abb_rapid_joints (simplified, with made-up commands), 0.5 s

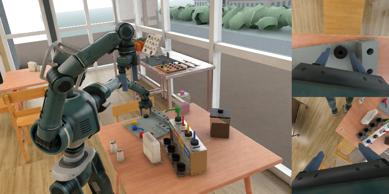R joints 154 7 -125 52 -27 115 -142, 406 -94 1466, 0 0 -100, 0 100 0, 110. L joints 89 91 -147 46 125 -47 -114, 136 797 861, -10 17 -98, 87 49 -1, 62. Torso joints 480. Base. Camera 788 -996 1804, -31 87 -38, 95 30 -8
T_ROB_R: MoveAbsJ [154.5,7.0,-125.2,51.8,-27.4,115.4,-141.5], v10, fine, tool0;
T_ROB_R: g_MoveTo 110.0;
T_ROB_L: MoveAbsJ [88.7,91.2,-146.9,46.5,124.7,-47.0,-114.0], v10, fine, tool0;
T_ROB_L: g_MoveTo 62.4;
Set_torso [479.9];
Set_base [0.0,0.0,0.0];

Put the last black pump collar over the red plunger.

T_ROB_L: MoveAbsJ [75.9,85.5,-147.8,42.9,142.3,-42.5,-120.5], v150, fine, tool0;
T_ROB_L: g_MoveTo 50.4;
Set_base [-0.2,0.0,0.0];
